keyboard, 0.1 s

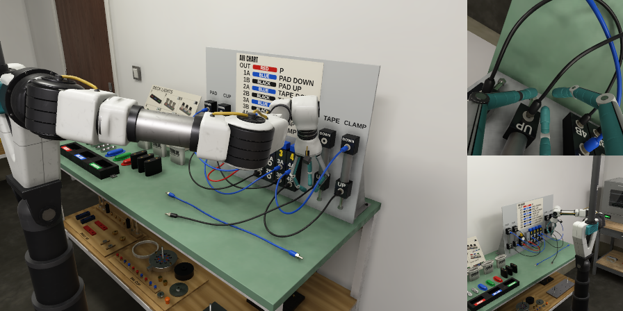R 262 541 1031, 17 97 20, -74 -1 67, 26, tips 0 -20 199, 17 10 199, -16 9 199. Base. Camera 668, 1 38 92, 100 -1 0

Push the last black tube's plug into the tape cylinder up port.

> d1 x7 thumb 0 1 0 index -2 -1 0 middle 2 -1 0
